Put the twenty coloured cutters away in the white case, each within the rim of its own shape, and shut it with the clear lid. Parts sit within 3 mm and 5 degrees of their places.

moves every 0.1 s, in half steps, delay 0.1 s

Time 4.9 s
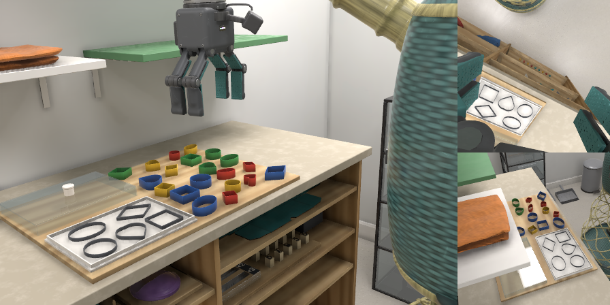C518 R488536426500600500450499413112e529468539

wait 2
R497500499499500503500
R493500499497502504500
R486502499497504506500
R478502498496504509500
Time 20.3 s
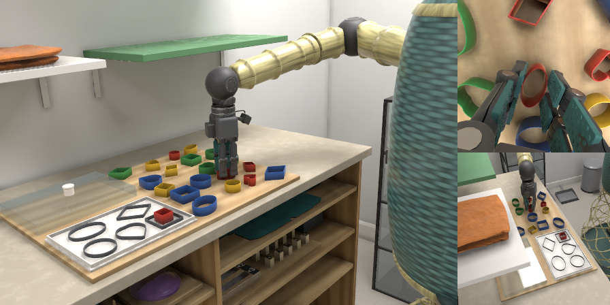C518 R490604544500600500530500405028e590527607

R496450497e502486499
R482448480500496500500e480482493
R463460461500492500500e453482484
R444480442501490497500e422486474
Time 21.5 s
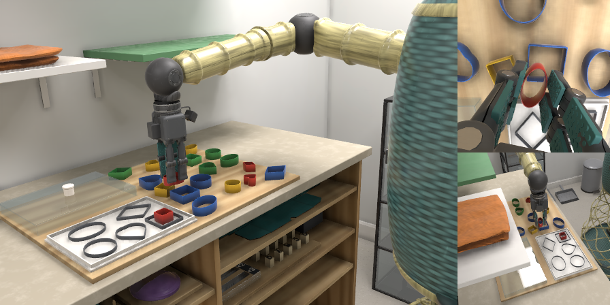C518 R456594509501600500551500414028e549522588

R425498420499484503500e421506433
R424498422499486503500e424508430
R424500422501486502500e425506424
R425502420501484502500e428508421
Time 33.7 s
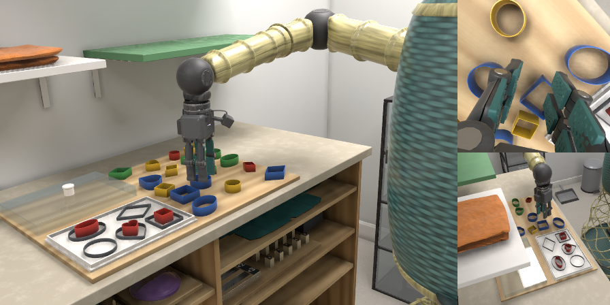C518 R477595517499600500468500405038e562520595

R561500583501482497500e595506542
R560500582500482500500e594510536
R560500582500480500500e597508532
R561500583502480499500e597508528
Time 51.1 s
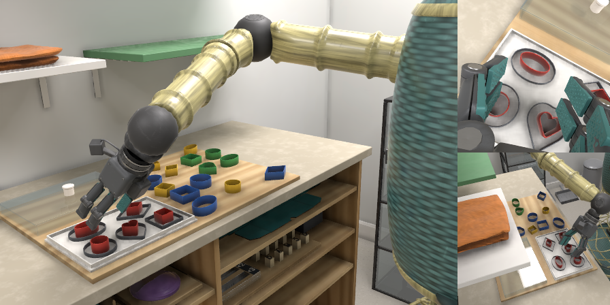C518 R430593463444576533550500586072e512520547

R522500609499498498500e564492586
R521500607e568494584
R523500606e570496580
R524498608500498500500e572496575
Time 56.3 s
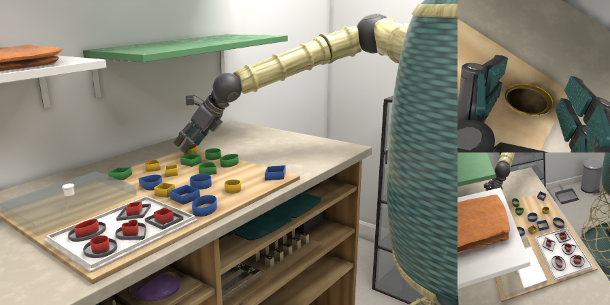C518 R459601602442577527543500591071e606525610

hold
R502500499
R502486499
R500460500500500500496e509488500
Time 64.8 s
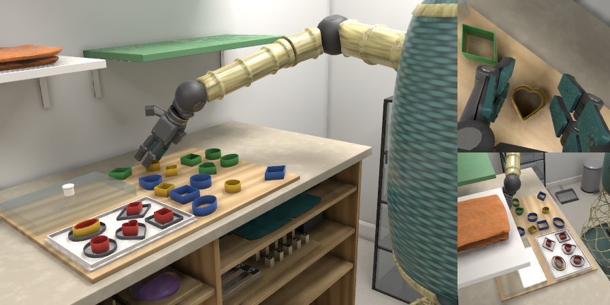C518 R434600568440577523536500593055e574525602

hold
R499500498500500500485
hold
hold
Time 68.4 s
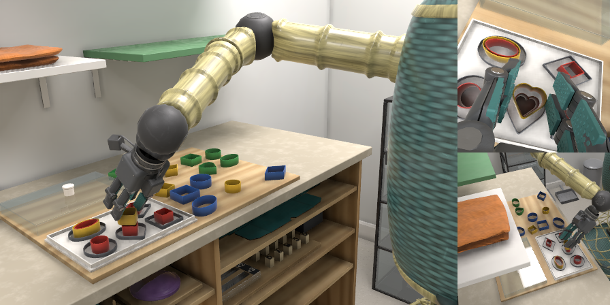C518 R439593467452577543567500574043e513519548

R501504497e501512506
R499510498
R502518499
R502522499
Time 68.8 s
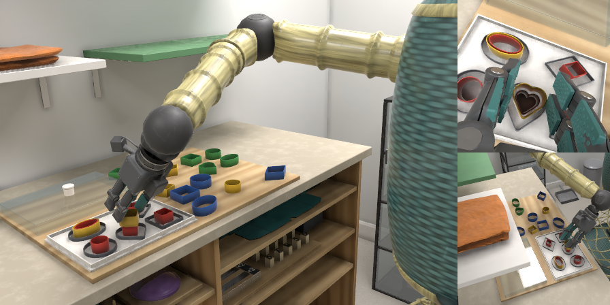C518 R439594466451577541564500577043e514520550

R502524499
R500522500
R500516500e498516501
R501508497e500514504
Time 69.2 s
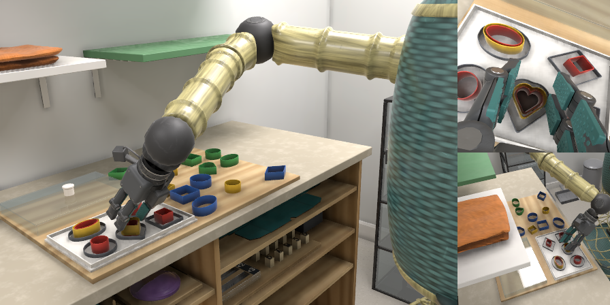C518 R440599466451577541564500577043e513522549

Re500504500
R499506498
hold
R499504498499498498510
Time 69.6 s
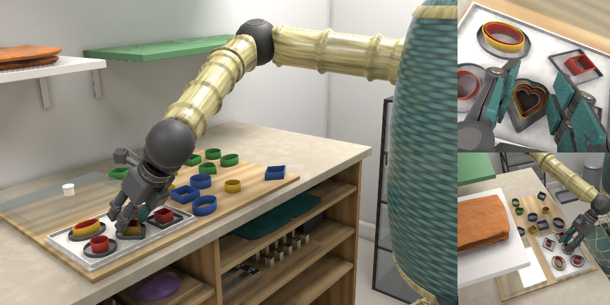C518 R440599466451576541564500577043e513523549

R499504498499498498505
R500504500500500500500
hold
R502494499
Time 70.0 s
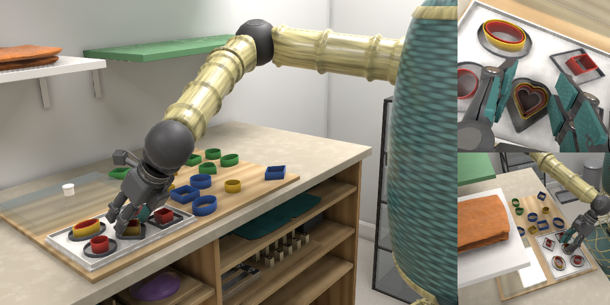C518 R439600466451577541564499577049e513523549

R499476498
R499458503498502501500e507482510
R502456521488510504500e521490532
R505468543476520511500e538506559
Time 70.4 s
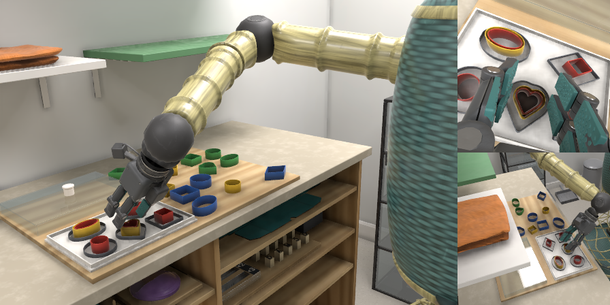C518 R439595466451577541564500577049e514521550

R507480569465530514500e557528585
R509488584455538517500e573546602
R510494590452544517500e579558601
R511498587451544515500e583558592
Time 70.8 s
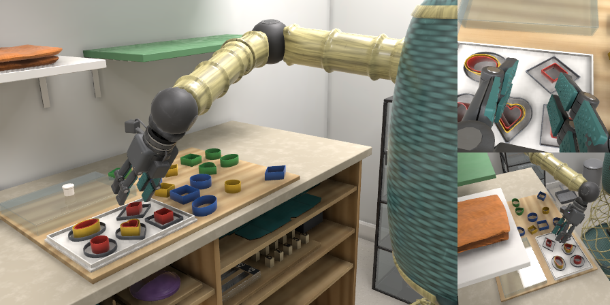C518 R441590480450581532577524559049e525526566

R509502588453544514500e586560583
R510504590452546512500e588560575
R510506590453546509500e589550568
R509510588452546508500e589552561
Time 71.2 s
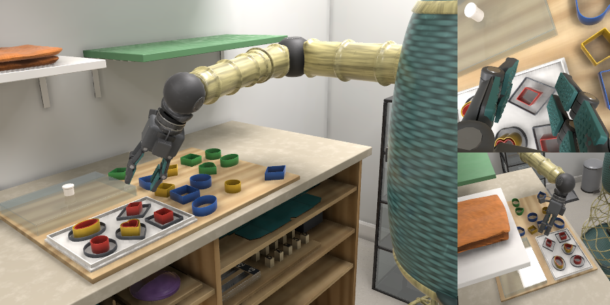C518 R443590499450585518587547517049e543538585

R507500589453546505500e587546553
R509496588452546503500e586540547
R510496590451546501500e586536542
R509498588452546499500e580536534
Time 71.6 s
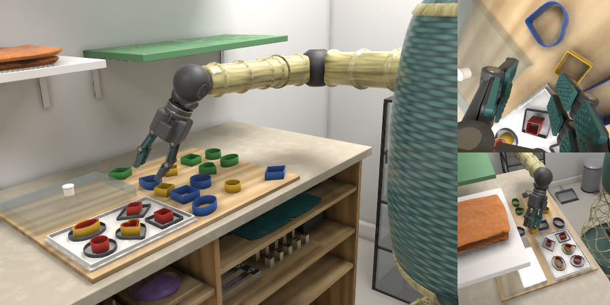C518 R445590519451587504582548469049e563548597

R509500588452546496500e574534528
R509502588454546495500e570528524
R509506588453546493500e569524522
R510508586454544491500e559522516
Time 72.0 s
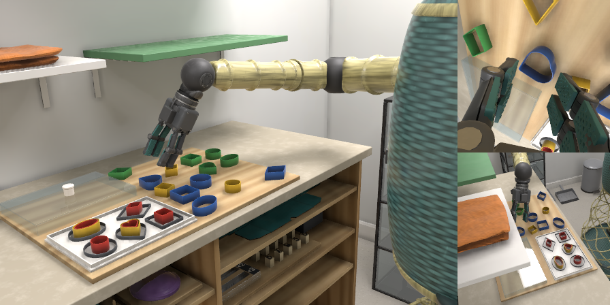C518 R447590538451587489565528429049e579555603

R506518567464536492500e544522510
R504528546477524494500e531518506
R502522521487512498500e517516502
hold
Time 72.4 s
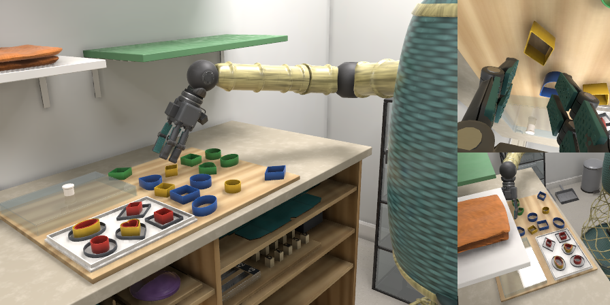C518 R449594553452585478544502410049e589560606

hold
R499500498502500499500
hold
R500502500500500500497
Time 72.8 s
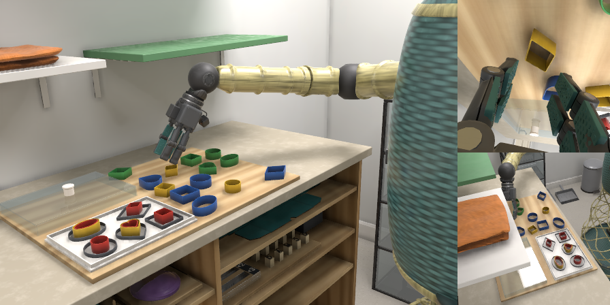C518 R449595554452585478542500409049e590561606

R501514502500502500500
R501526502
R500530500500502500500
R500524500
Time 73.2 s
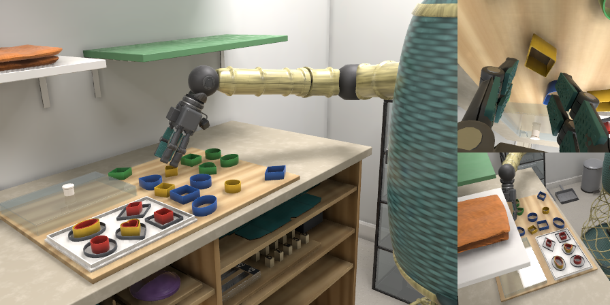C518 R449598554452585478541500409049e590561605

R502514499
hold
hold
hold
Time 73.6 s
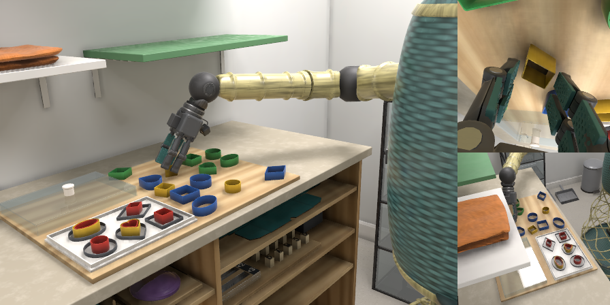C518 R449602554452585478541500409046e590562605

hold
hold
R499498498500500500485
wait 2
R500500500
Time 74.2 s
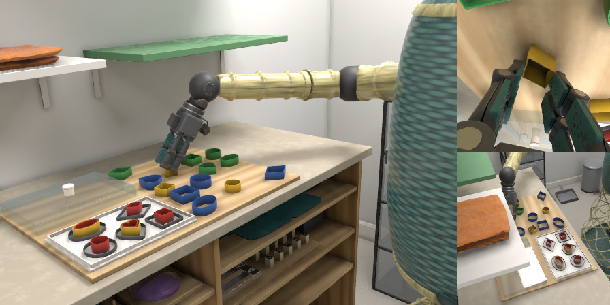C518 R449601554452585478541500409033e590562605

R500486500e500500500
R500460500500500500496e496492500
R497448486500502500500
R492452464502504499500
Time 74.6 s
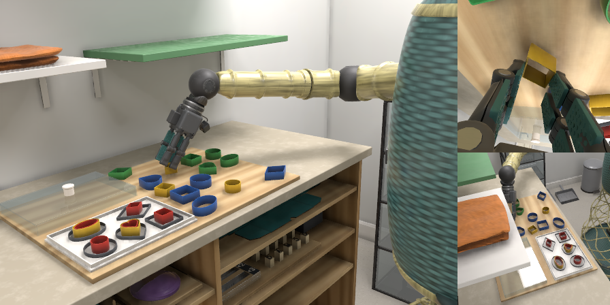C518 R449598555451585478541500409033e590562605

R487470437502506499500e464488492
R481486415500508500500e448500483
R479498402500510500500e444506480
R478500400500510500500e437504475
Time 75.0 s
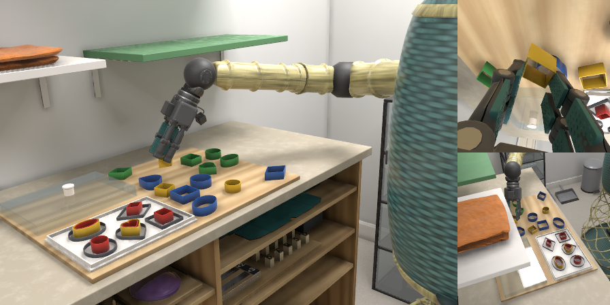C518 R446591542451585481537500407033e582559604

R479500398500510500500e432508471
R479498398500510500500e431506469
R479500398500510500500e429504465
R480500399500510500500e426502460
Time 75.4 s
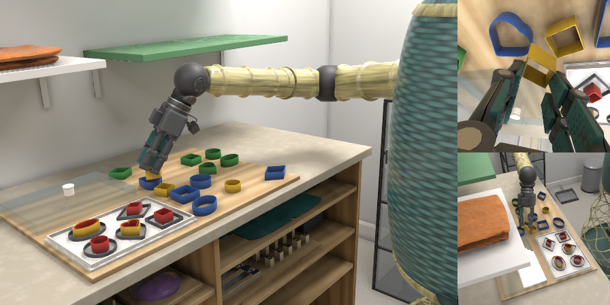C518 R442591521450585485529500404033e568560598

R479500398500510500500e427506457
R479500398500510500500e424504452
R481502410500508500500e436504457
R487508434501506502500e454508465
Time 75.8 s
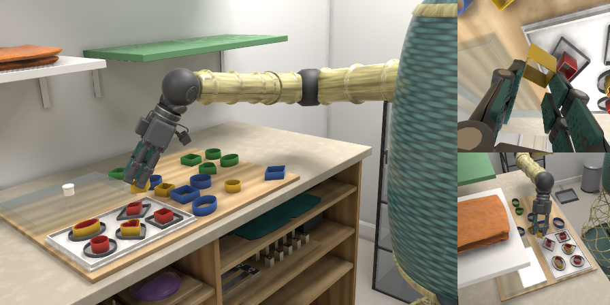C518 R437591499449585489522500402033e552561588

R493510461
R498506483
hold
hold
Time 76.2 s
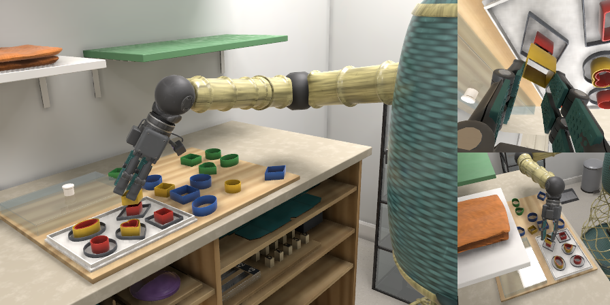C518 R435593489448585491519501402033e545562583

R500506500500502500500
R498512501500504500500
R498516501
R500520500
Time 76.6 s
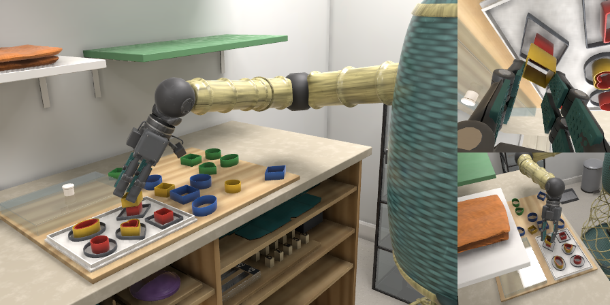C518 R435594489448585491517501402033e545562583

R499524498
R497532499e503522496
R498528501
R501524502502498499500
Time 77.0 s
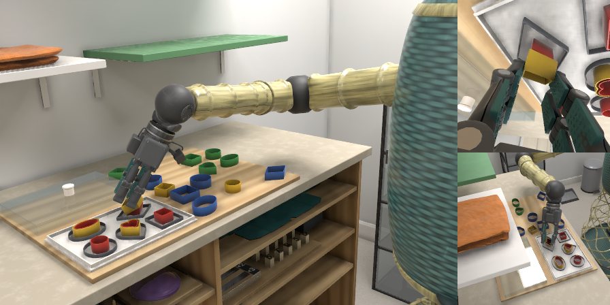C518 R435598489447585491517500401034e545565582

R502518499
hold
hold
hold
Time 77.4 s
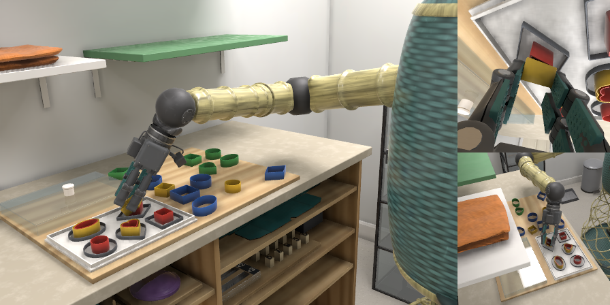C518 R435599489447584491518501402033e545566582

R500502500
R498494501
R496482500
R495468498e496488500
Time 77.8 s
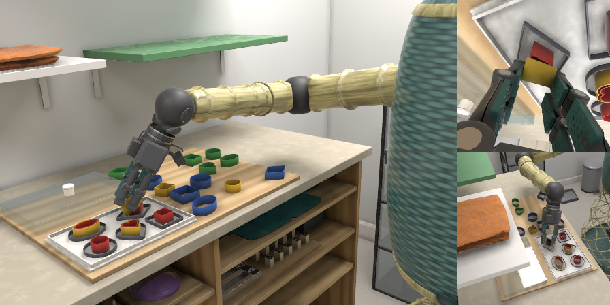C518 R435599489448585491518501402033e545565582

R497458499e492482498
R500458500e493478499
R500470500
R499488498
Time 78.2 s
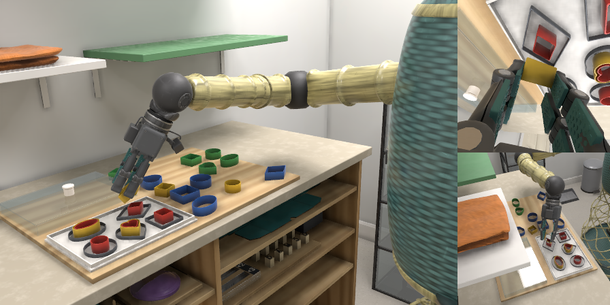C518 R434590489448585491518501402033e544560582

hold
hold
R510500522499502503500
R520502546499506503500e541506530
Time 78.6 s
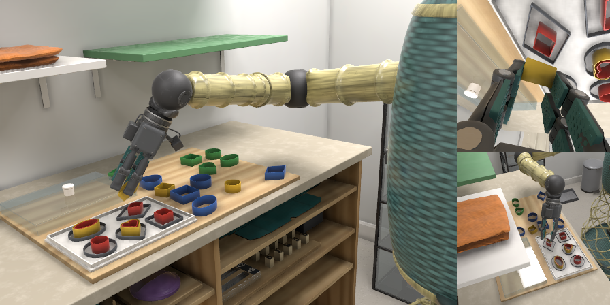C518 R434590489448585491518501402033e543560582

R530500573499508503500e562508544
R536500588500510504500e574504549
R539500595498512505500e584504550
R539500595498512505500e584502546
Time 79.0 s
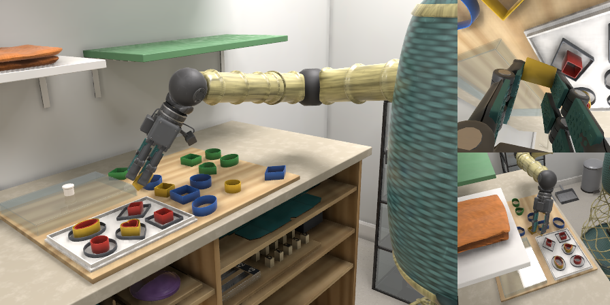C518 R441590506444583494511501401033e556561591

R538500593500512504500e585498545
R537500594500512504500e585498541
R539500595500512504500e588500537
R537504591500510504500e585500532
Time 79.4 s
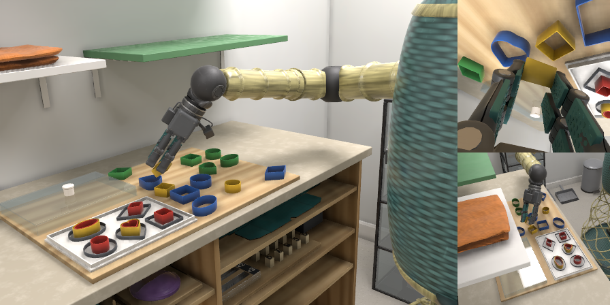C518 R449590526441580499502500400033e574561600

R530520573500508504500e571504523
R519538549499506503500e550514512
R511548524501504502500e526522502
R504548507e512524498
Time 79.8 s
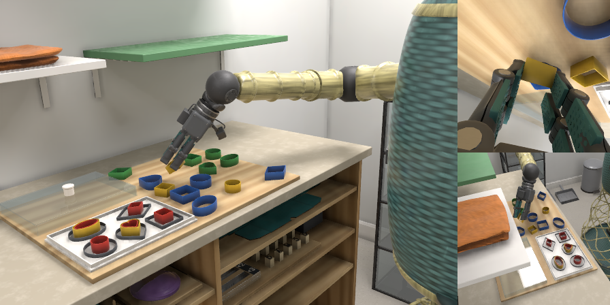C518 R455595540439579501497500400033e589562605

R503534501
R506522499
R508512498
R508512498
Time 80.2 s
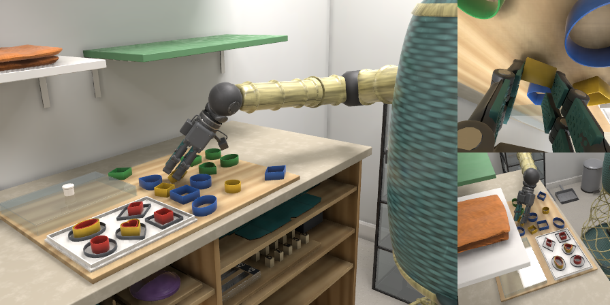C518 R456601541438578502496500400033e592566605

hold
hold
hold
R499506498501500497513
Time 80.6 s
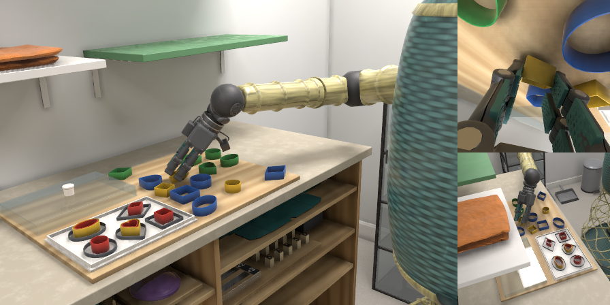C518 R457602541437578502497500400033e593566605

hold
hold
hold
R501494497
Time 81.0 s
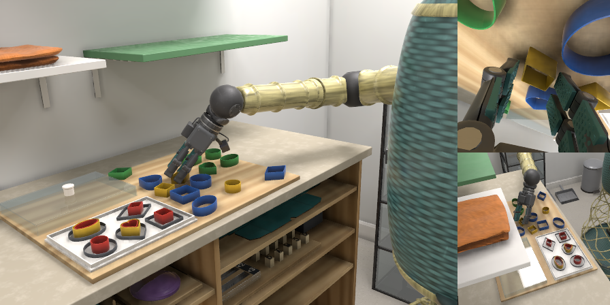C518 R457603541438579502497500400046e592566605

R499476498
R500456500499500498500
R500448500500500487500e475470500
R499456498498500471500
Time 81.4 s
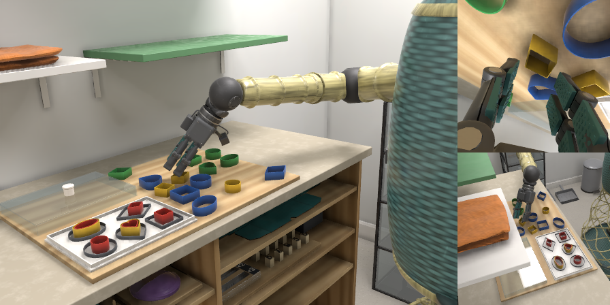C518 R457597541440580502496500400046e592564606

R497478499499500455500
R497498499500500445500e415460477
R499508498500500441500
R499510498498500442500e408478463
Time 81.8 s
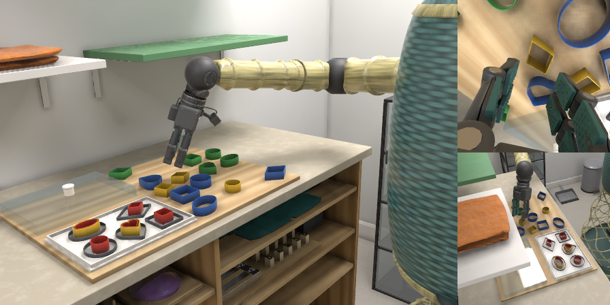C518 R457593541469595501497500400046e579556603

R500520500499500451500
R500530500500500466500
R502522499499500482500
hold
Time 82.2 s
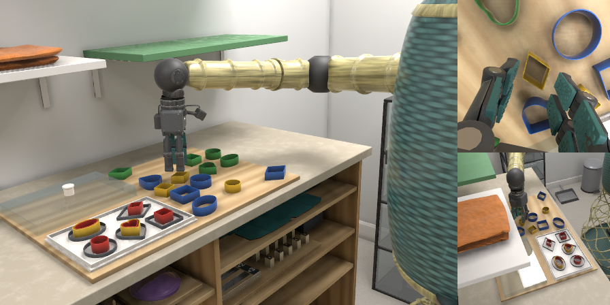C518 R457598541499600500497500400046e564552597

hold
hold
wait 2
R506508499500498500500
R512516498500496500500
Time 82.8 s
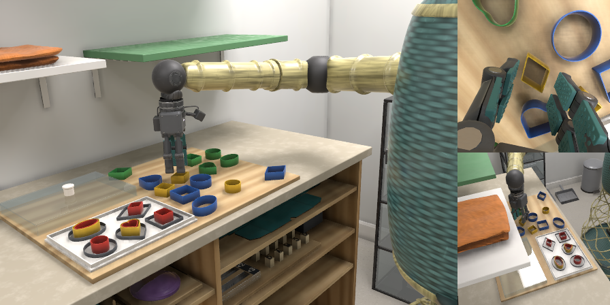C518 R457598541500600500497500400046e563553596

R511522499e508514502
R504522500e504516500
R500520500
R497512499
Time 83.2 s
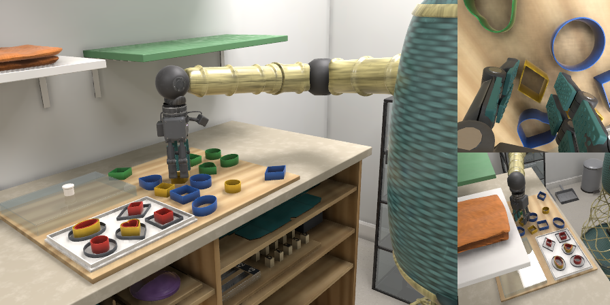C518 R459602540500600500498500400046e564555597

R499506498
hold
hold
hold
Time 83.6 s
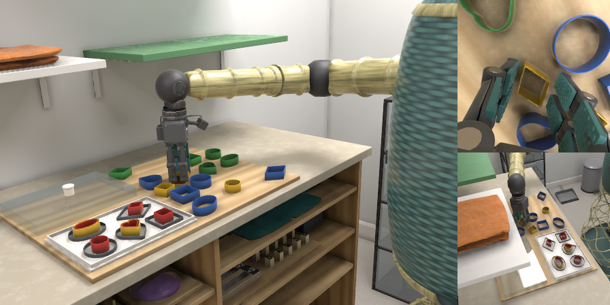C518 R458604540500600500498500400046e564556596

R500500500502500499484
hold
R500500500500500500500
hold
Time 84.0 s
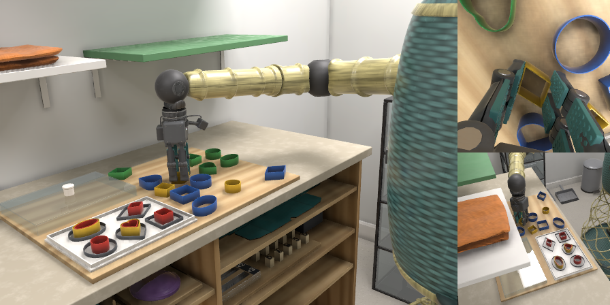C518 R458604540500600500498500400033e564555596

R502486499
R501460497500500500496e496484500
R495446487500498500500e486480496
R487452466500496500500e473484487
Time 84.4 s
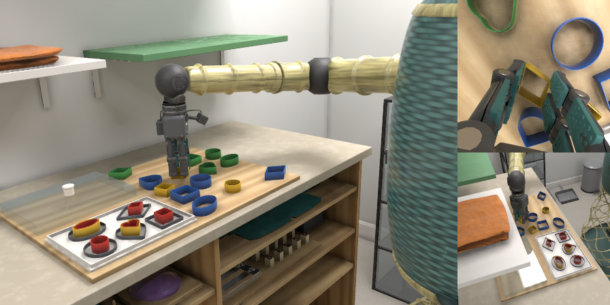C518 R458599540500600500499500400033e564554597

R476472443500492500500e455488476
R467488422500488500500e441492466
R463498409500486500500e432498457
R462500404500486500500e433500454
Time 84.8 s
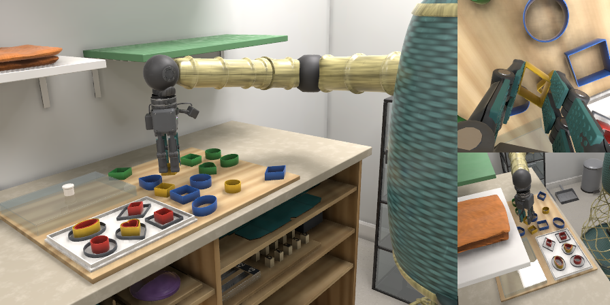C518 R453594527500600500506500400033e555551592

R462500404501486502500e432502450
R463500406501486502500e433500447
R463500406498486501500e433502443
R462500404498486501500e438502443
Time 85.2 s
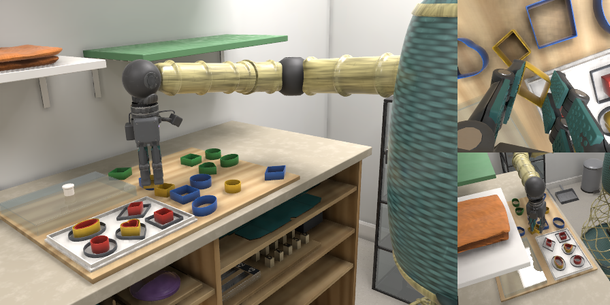C518 R445594506500600501516501401033e540551581

R467504418500488500500e448500449
R476510438500492500500e459502458
R486510465e477510474
R495506487499498503500e494506492
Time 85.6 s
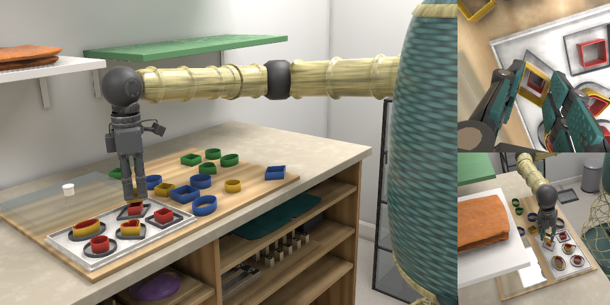C518 R438595491501600500523500403033e528551570

hold
hold
hold
R500508500
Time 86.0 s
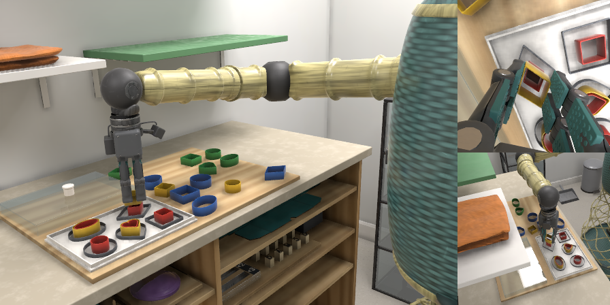C518 R438596490500600500524500403033e528552569

R500516500
R497518499500504500500
R492516498500510500500
hold
